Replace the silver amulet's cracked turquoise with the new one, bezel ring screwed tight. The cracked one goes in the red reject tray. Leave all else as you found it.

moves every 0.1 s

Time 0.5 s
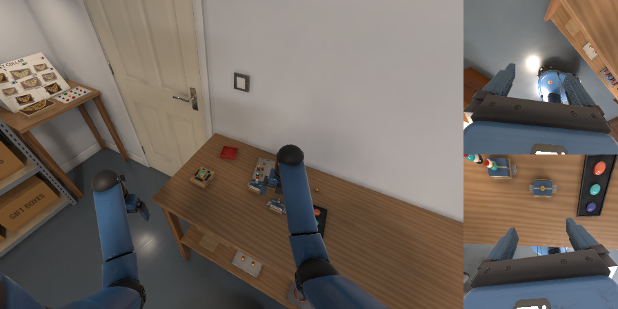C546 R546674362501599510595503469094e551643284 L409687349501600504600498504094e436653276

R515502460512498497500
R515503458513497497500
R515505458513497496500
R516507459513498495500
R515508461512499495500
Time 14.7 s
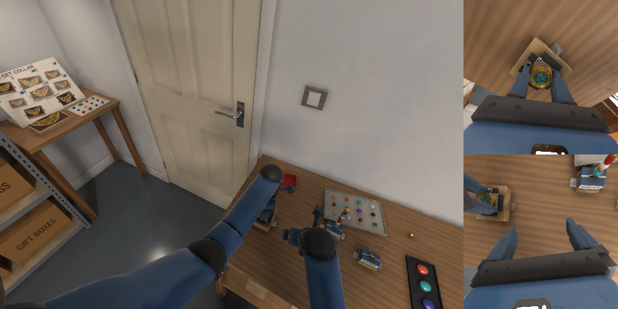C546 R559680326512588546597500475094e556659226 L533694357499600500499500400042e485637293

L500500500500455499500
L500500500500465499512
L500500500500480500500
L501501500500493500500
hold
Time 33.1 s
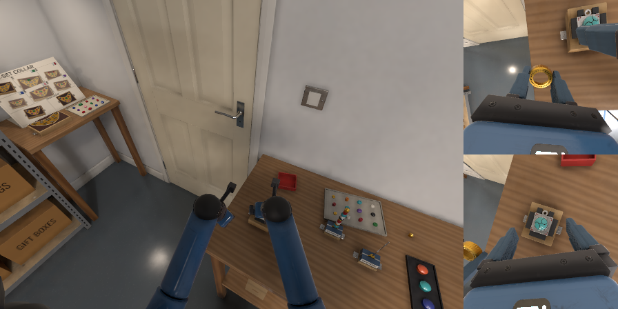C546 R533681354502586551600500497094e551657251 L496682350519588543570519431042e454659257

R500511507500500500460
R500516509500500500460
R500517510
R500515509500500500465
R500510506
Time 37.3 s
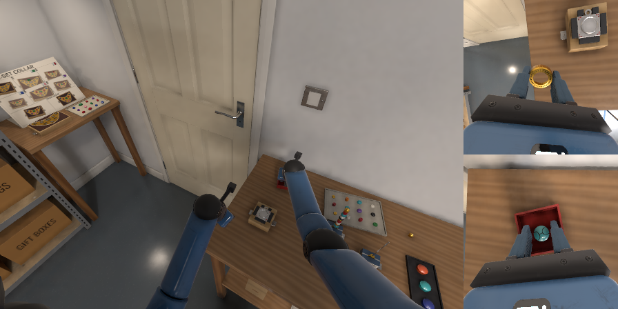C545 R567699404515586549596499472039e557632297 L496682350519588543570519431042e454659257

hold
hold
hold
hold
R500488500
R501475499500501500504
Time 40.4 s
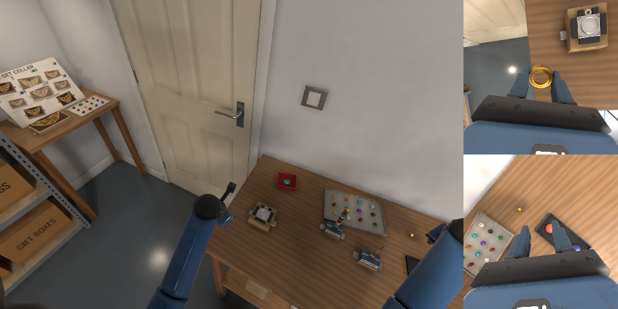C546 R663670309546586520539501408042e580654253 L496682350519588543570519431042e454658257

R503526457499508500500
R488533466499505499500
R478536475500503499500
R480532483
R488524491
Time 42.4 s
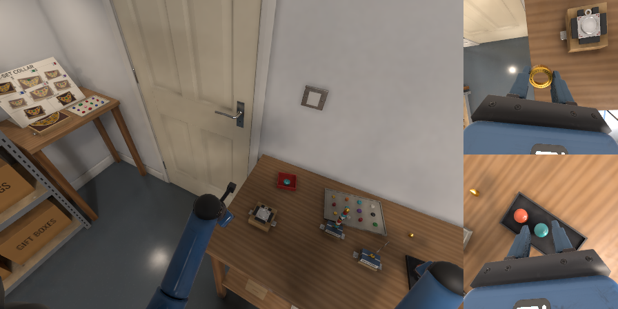C546 R659696295548586516533500405042e566659239 L496682350519588543570519431042e454659257

R507512502500501500500
R504507501
R502503500500500500500
hold
R500500500
R500500500500500500460
R500500500500500500460
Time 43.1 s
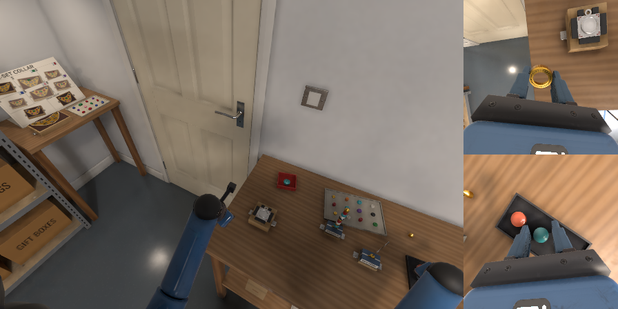C545 R660699295548586516532500405042e567658240 L496682350519588543570519431042e454659257

R500500500500500500460
hold
R499499500500500500471
hold
R500500499
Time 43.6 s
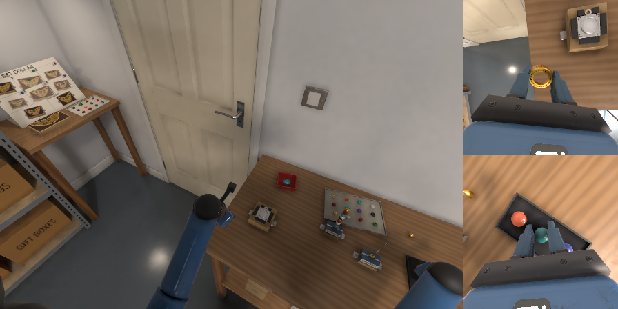C546 R660698295548586516532500405028e567658240 L496682350519588543570519431042e454659257

hold
hold
hold
R500491500
R499482500
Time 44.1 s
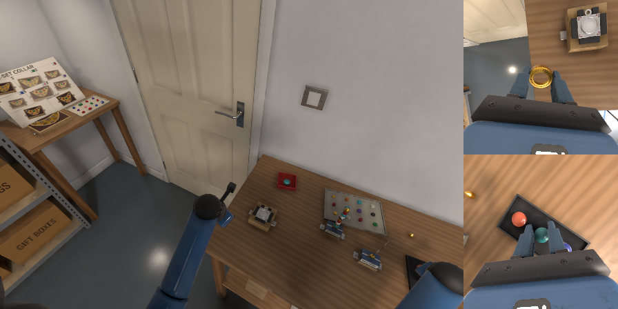C546 R660697295548586516532500405028e567658240 L496682350519588543570519431042e454659257

R493470499500499500500
R485463496
R471467493500498500500
R459475490500496500500
R453480488500495500500
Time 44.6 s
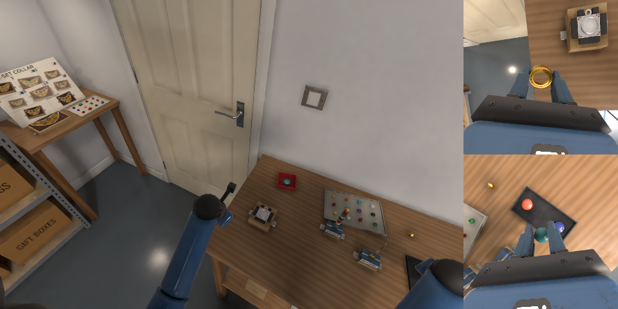C546 R646680292548586519536500407028e561659236 L496682350519588543570519431042e454659257

R451483489500494500500
R449486494499492501500
R448489501499490501500
R448493510500487501500
R449496517500484501500
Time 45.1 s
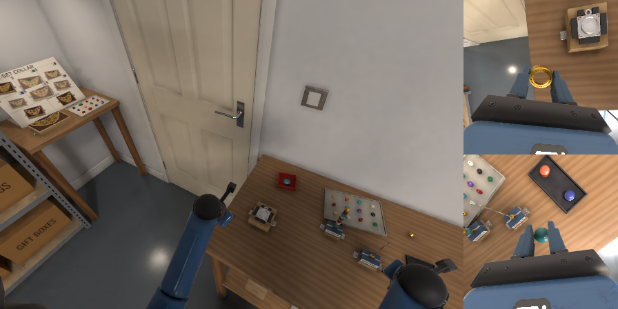C545 R618674292543586526553499415028e548659223 L496682350519588543570519431042e454658257

R450499522500482500500
R452500526501482500500
R454502528501482501500
R455503530500481501500
R456504532500481501500
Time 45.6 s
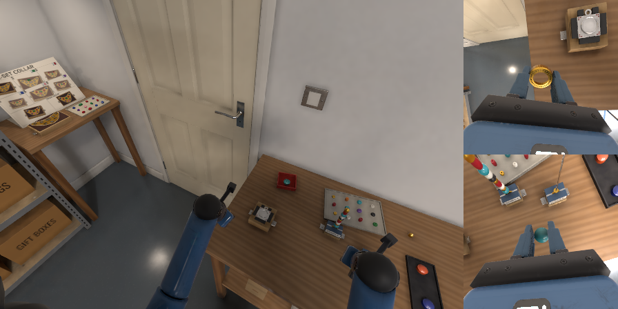C545 R593674307532586539578499438028e549658216 L496682350519588543570519431042e454659257

R456505534500481501500
R456506535500482501500
R457506536501483501500
R458507537501485501500
R458507537500486500500
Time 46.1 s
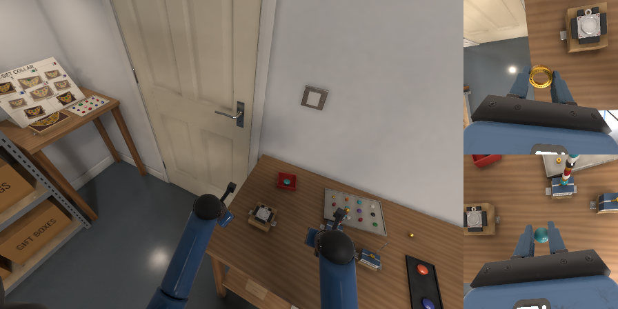C545 R570678326519586547593499464028e555659224 L496682350519588543570519431042e454659257

R458507537500486500500
R458507536500487501500
R458507536500488501500
R459506536501489501500
R459506536501490501500
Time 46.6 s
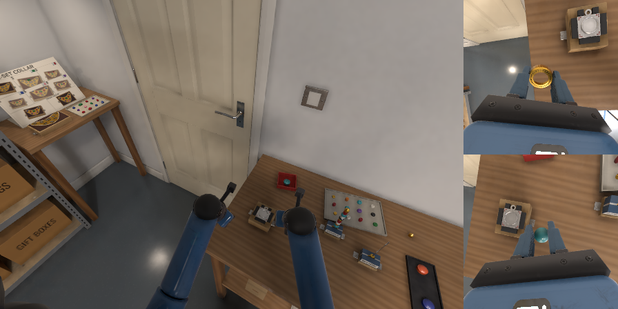C546 R548681346508586550599500486028e554659241 L496682350519588543570519431042e454659257

R459507536500490500500
R463509533500492500500
R469512527500494501500
R482514516501496501500
R493513506
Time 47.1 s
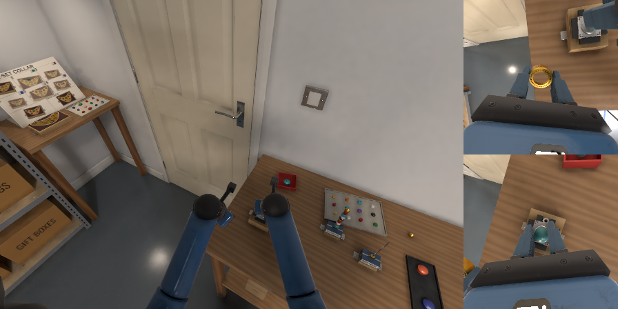C546 R534687359502586550600500497028e550656254 L496682350519588543570519431042e454658257

R498508500
R500503499500500500500
R500500500
hold
hold
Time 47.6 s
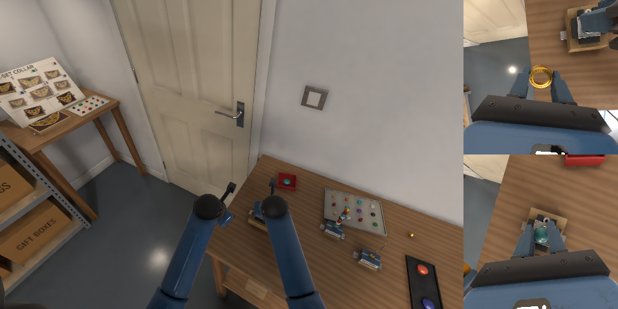C546 R533689360502586551600500497028e550656254 L496682350519588543570519431042e454658257

hold
R500502500
R500504501
R500504501
R500503501
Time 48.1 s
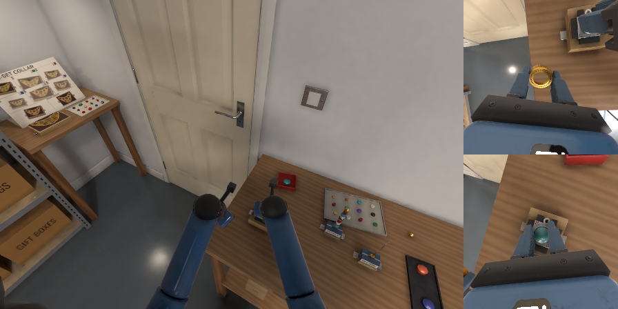C545 R533690360502586551600500497028e550656254 L496682350519588543570519431042e454658257

R500502500
hold
hold
R500501500500500500514
hold
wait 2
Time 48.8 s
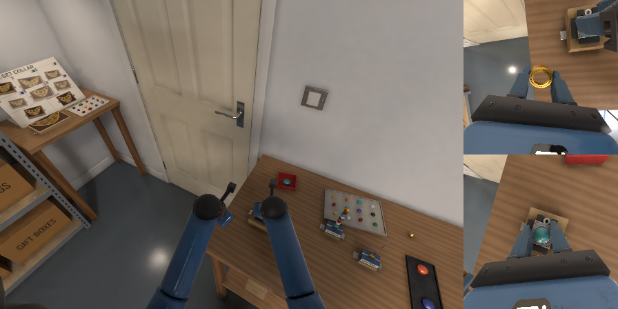C545 R533691360502586551600500497042e550656254 L496682350519588543570519431042e454658257

R500500500
hold
hold
hold
R500489494
R502479486500500500540
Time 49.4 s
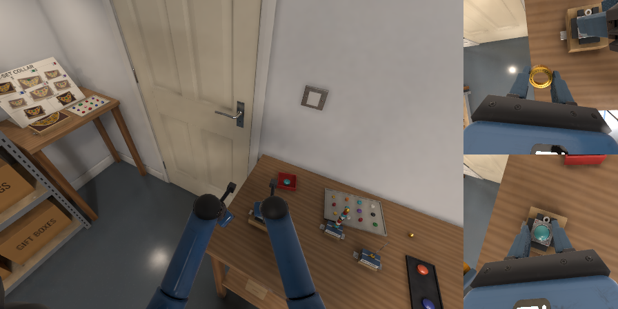C546 R533689359502586551600500497042e550657254 L496682350519588543570519431042e454659257

R510475475499501500540
R520475467498503500540 L502499500
R530482461498506500540 L512499502497502501500
R536492459498509500540 L525499504493505503500
R539499460498510500534 L536499506489507506500
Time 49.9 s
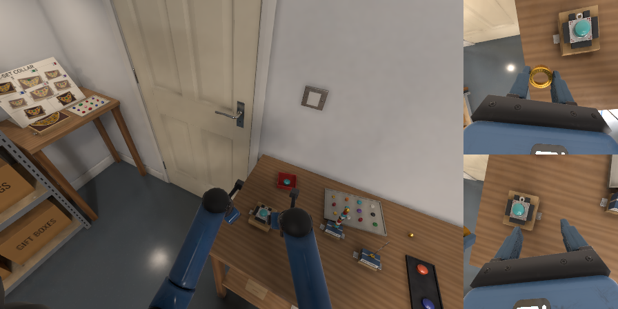C545 R545679341506587549599500489074e554659241 L501682352518591538567517427042e458657263

R538502462498510500500 L542500508486508508500
R531503469499509500500 L543501509485508508500
R522502477499507500500 L542502508485507508500
R511501487 L542505508486507509500
L540509508487506509500
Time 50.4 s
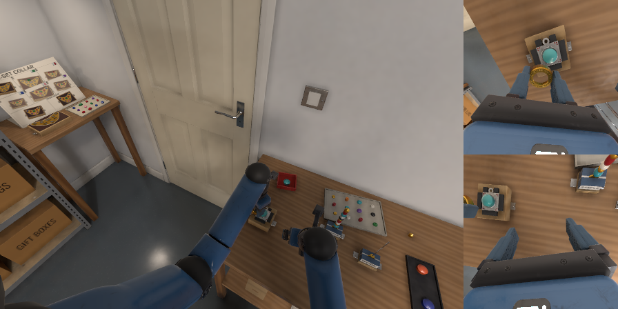C545 R559679326511588546597500476094e556659226 L527684356504600507552504415042e477645286

R501501500 L528514505491504506500
L515517502495502503500
L505517501
L501513500
R499499499 L499510499
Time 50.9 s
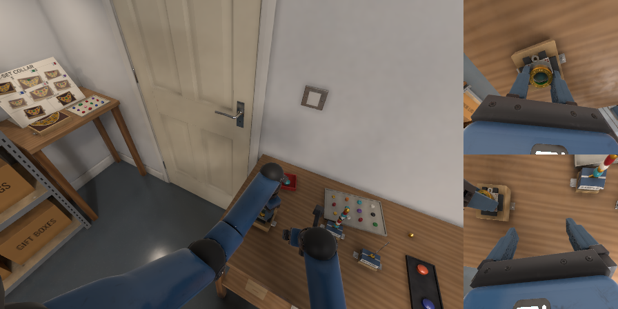C545 R559680326512588546597500476094e556659226 L533692357499600500550500413042e485636294

R499500499500501500500 L500510499
R500500500 L500507500
hold
hold
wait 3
R501501501
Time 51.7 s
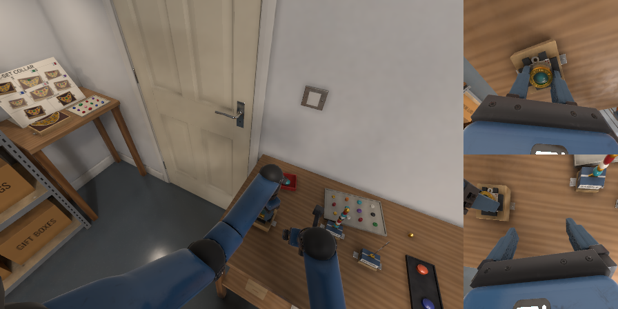C545 R559680327512588546597500475094e556659227 L533693358500600500550500414042e485637294

hold
hold
hold
L500504500500514500500
L500504500500530500500
L500504500500542500500
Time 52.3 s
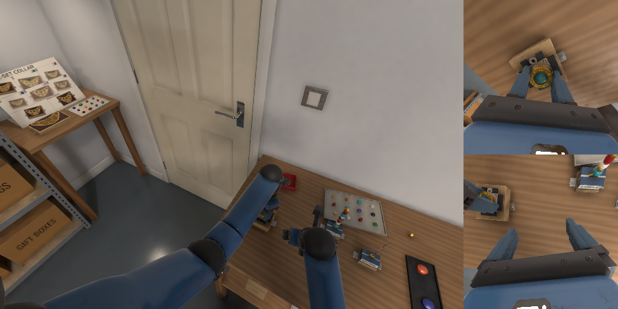C545 R559680327512588546597500475094e556659227 L533693358500600500531500405042e485637294

L500504500500550500500
L500504500500554500500
L500504500500555500500
L500504500500556500500
L500504500500556500500
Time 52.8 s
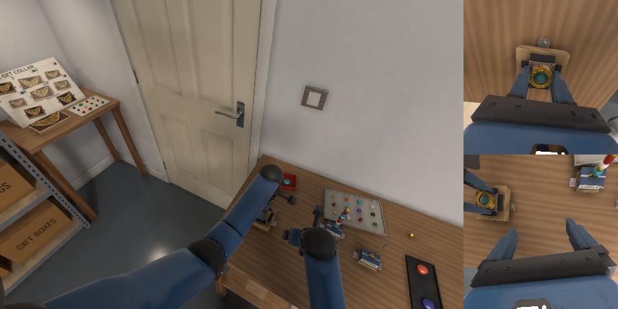C545 R559680327512588546597500475094e556659227 L533693358500600500437500423042e485637294

L500504499500555500500
L500504499500555500500
L500504499500556500500
L500504499500555500500
L500504499500555500500
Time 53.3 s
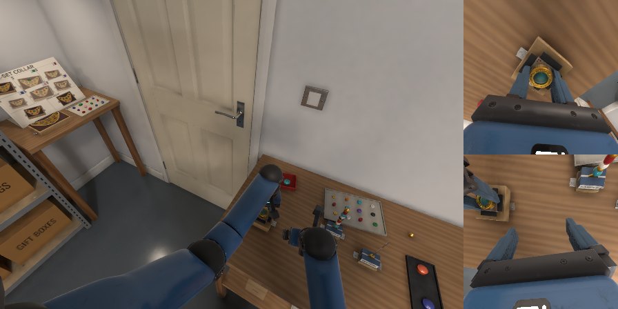C545 R559680327512588546597500475094e556659227 L533693358500600500401500515042e485637294

L500504499500556500500
L500504499500556500500
L500504499500555500500
L500504499500555500500
L500504499500555500500
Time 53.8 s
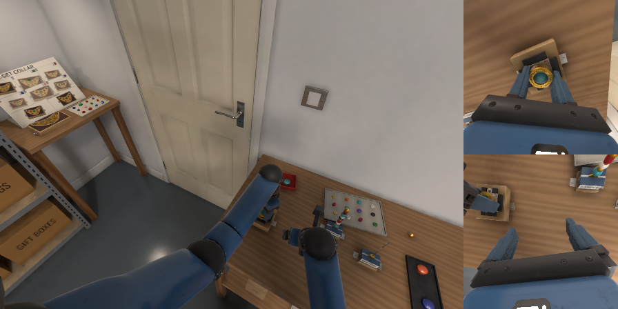C545 R559680327512588546597500475094e556659227 L533693358500600500462500593042e485637294

L500504499500556500500
L500504499500556500500
L500504499500556500500
L500503499500555500500
L500503499500555500500
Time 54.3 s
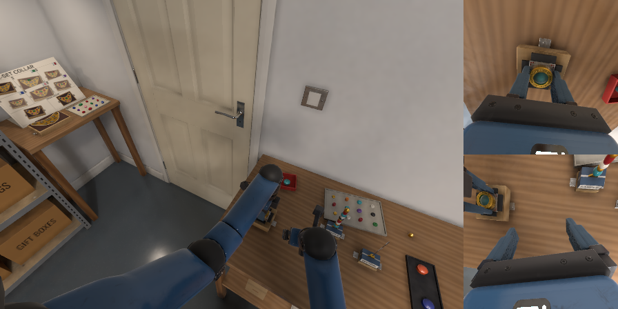C545 R559680327512588546597500475094e556659227 L533693358500600500561500579042e485637294

L500503499500555500500
L500503500500556500500
L500503500500554500500
L500503500500546500500
L500503500500536500512
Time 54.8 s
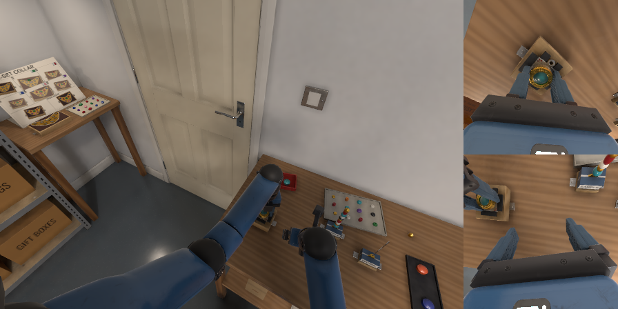C545 R559680327512588546597500475094e556659227 L533693358500600500600500494042e485636294

L500503500500521500500
hold
hold
hold
L500502499
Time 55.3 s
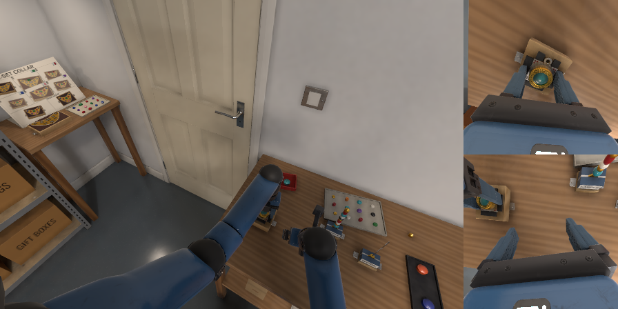C545 R559680327512588546597500475094e556659226 L533694357500600500597500476054e485637294

L500502499500498500500
L500502499500486500500
L500502500499472500500
L500502500499459500500
L499502499500449501500
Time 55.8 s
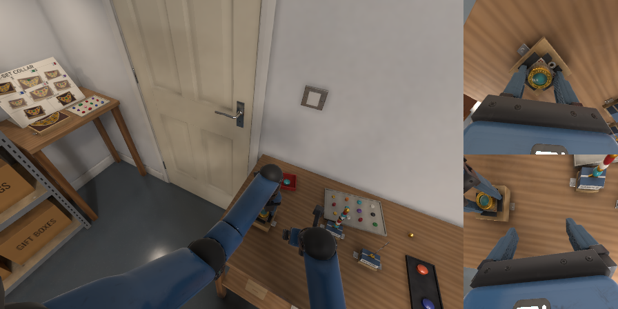C545 R559680327512588546597500475094e556659226 L533694357500600500597500523054e485636294

L499502498500445500500
L499502500500445500500
L499502501499445500500
L500502501500445500500
L499502501500445500500
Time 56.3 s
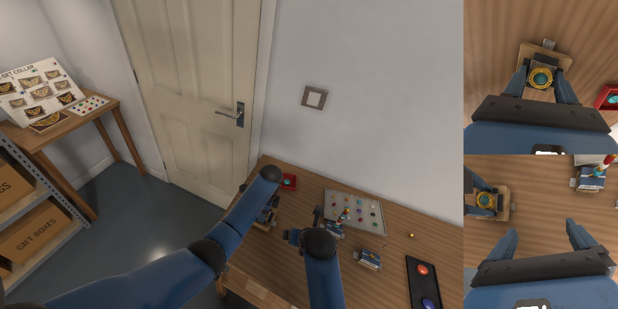C545 R559680327512588546597500475094e556659226 L533694357500600500529500596054e485637294

L500502499500445500500
L501502499500445500500
L501502500500445500500
L501502500500445499500
L501503501500445500500
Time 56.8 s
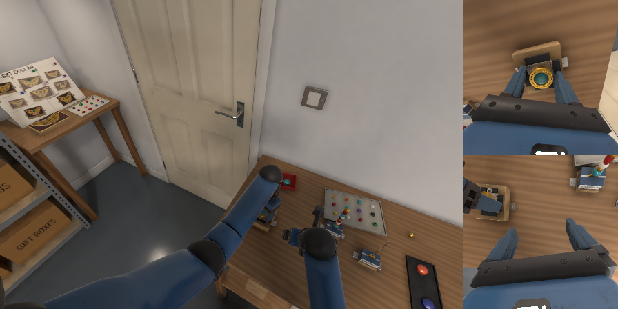C545 R559680327512588546597500475094e556659226 L533694358501600501433500574054e485637293

L500502500500445500500
L499502499500444500500
L500502501500445500500
L501502501500445500500
L501502500500445500500
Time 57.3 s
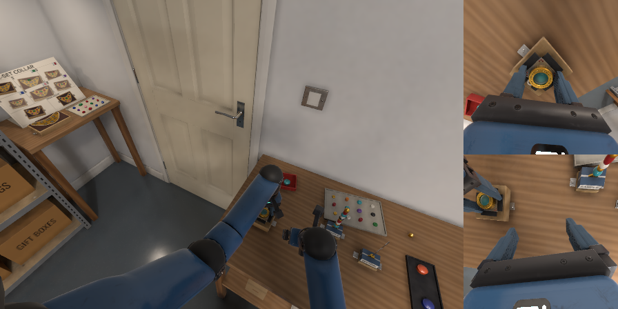C545 R559680327512588546597500475094e556659227 L533694358500600500401500490054e485637294

L500502499500445500500
L500500501500498500500
hold
hold
hold
hold
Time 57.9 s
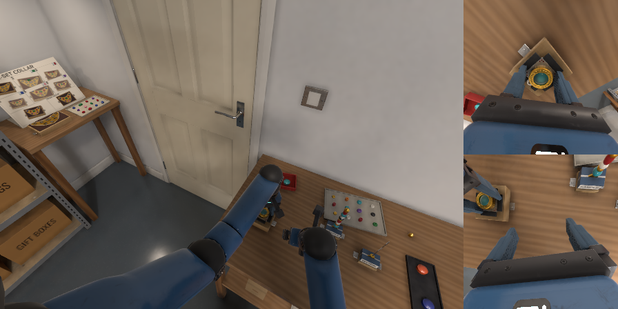C545 R559680327512588546597500475094e556659226 L533694357500600500401500487054e485637294

L500498501
L500496501501498500500
L500497501501488500500
L500499500500475500500
L500499500500463500500
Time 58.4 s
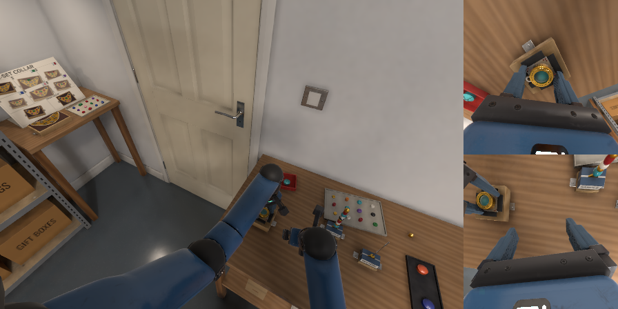C545 R559680326512588546597500475094e556659226 L533693358500600501408500461054e485637294

L500500500500455500500
L500500499500451500500
L500500499500450500500
L500500500500450500500
L500500500500451500500
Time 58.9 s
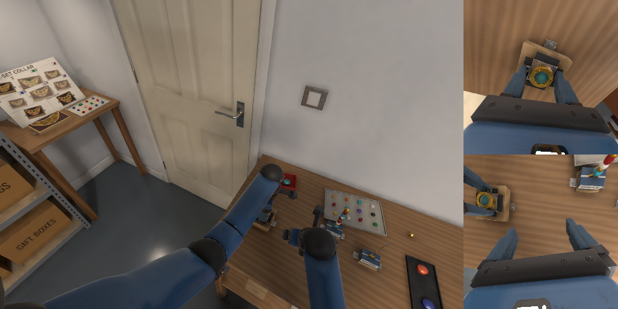C546 R559680326512588546597500475094e556659226 L533693358499600500467500406054e485636294

L500499500500451500500
L500500500500452500500
L500500500500458500500
L500500500500468500500
L500499500500483500500
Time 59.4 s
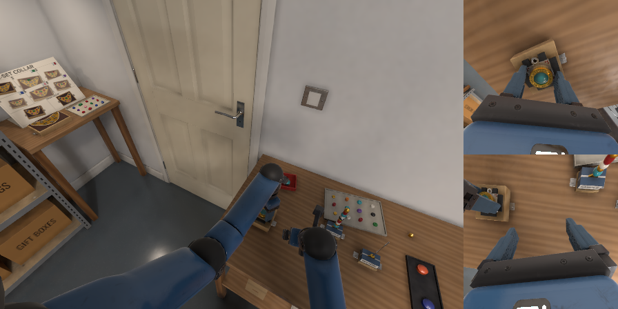C546 R559680326512588546597500475094e556659226 L533693358500600499548500412054e485636294

L500499499500494500500
hold
L500500500500500500460
L500500500501501500460
L499500500501501500460
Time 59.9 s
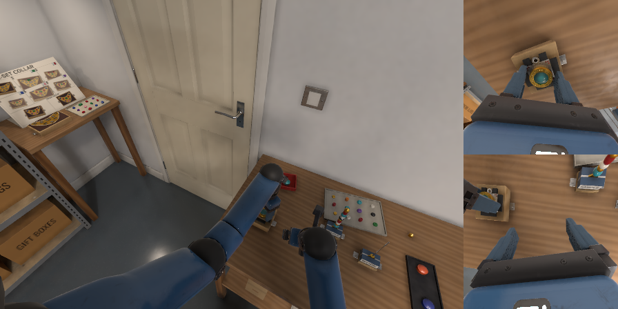C546 R559680326512588546597500475094e556659226 L533693358500600500550500413054e485636294

L499500500500500500500
L500500500
L500500500500500500460
L500500500500500500490
L500500500500500500490
L500500500500500500490
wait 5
L500500500500514500500
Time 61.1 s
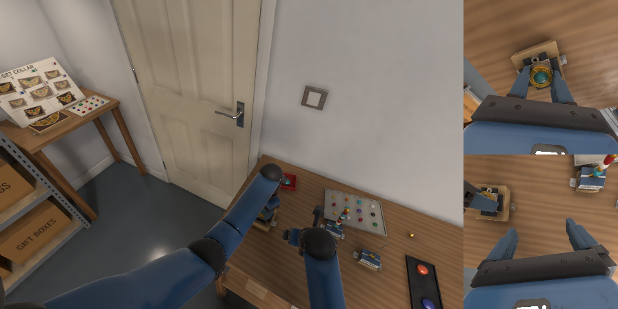C545 R559680326512588546597500475094e556659226 L533693358500600500548500412042e485636294

L500500500500529500500
L500500500500542500500
L500500500500550500500
L500500500500554500500
L500500500500555500500
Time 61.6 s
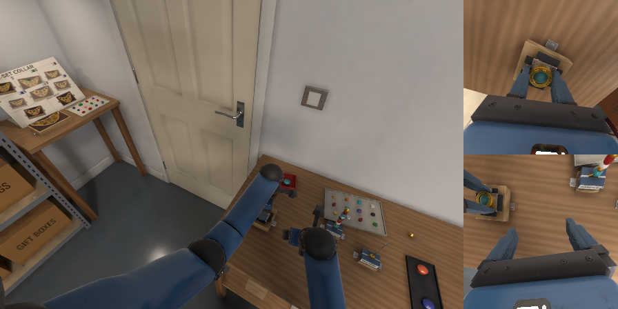C545 R559680327512588546597500475094e556659226 L533693358500600500463500407042e485636294

L500500500500555500500
L500500500500554500500
L500500500500554500500
L500500500500555500500
L500500500500555500500
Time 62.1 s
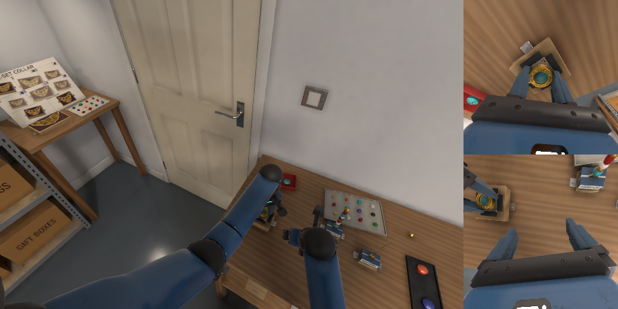C545 R559680327512588546597500475094e556659226 L533693358500600501401500485042e485637293

L501500501500555500500
L501500501500555500500
L501500500500555500500
L501500500500554500500
L501500500500554500500
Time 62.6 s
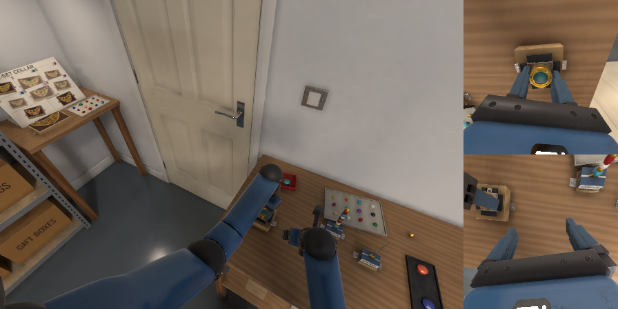C545 R559680326512588546597500475094e556659226 L533693357500600500436500577042e485637293

L500500500500555500500
L500500500500555500500
L500500500500554500500
L501500500500555500500
L501500500500555500500
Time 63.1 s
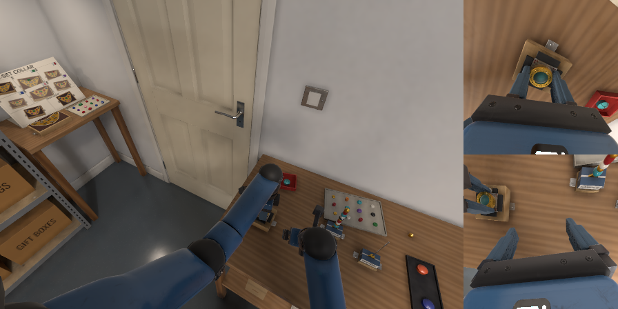C545 R559680326512588546597500475094e556659226 L533693358500600500534500594042e485637294

L500500500500555500500
L500500500500555500500
L500500500500554500500
L500500500500554500500
L500500500500553500500
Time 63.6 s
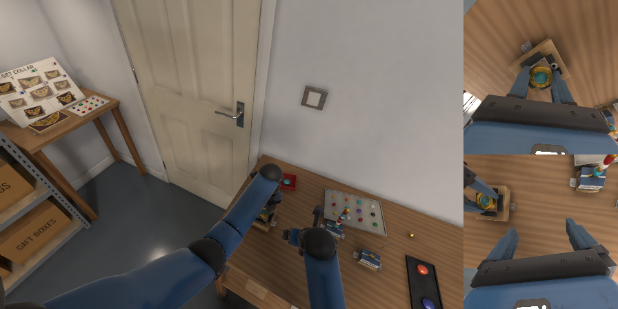C545 R559680326512588546597500475094e556659226 L533693358500600500598500519042e485636294

L500500500500546500500
L500500500500535500512
L500500500500520500500
hold
hold
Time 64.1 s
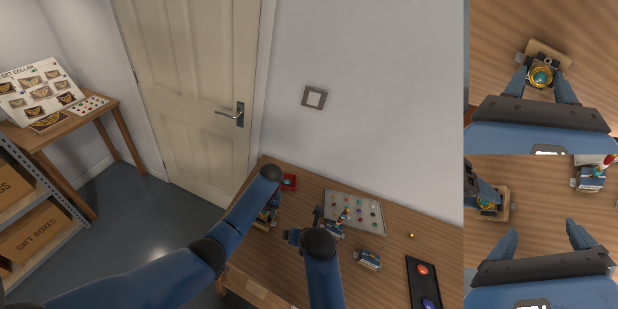C545 R559680326512588546597500475094e556659226 L533693358500600500597500476054e485636294

hold
hold
L500499500500498500500
L500499500500486500500
L500500500500472500500
L500500499500459500500
